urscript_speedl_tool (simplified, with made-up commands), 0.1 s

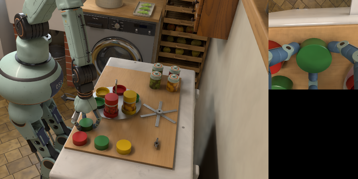R -138 852 913, 0 100 0, 68 0 74, 56, tips 0 -35 147, 32 18 147, -32 18 147. Base. Camera 885, 5 59 81, 100 -8 0

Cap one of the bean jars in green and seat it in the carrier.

speedl(in_tool([0.000, 0.000, 0.000, 0.00, 0.00, 0.00]), a=5)
rq_move(172)
set_thumb([0.000, 0.051, -0.024])
set_index([-0.098, -0.053, -0.038])
set_middle([0.098, -0.058, -0.038])
set_base([0.000, 0.000, 0.00])
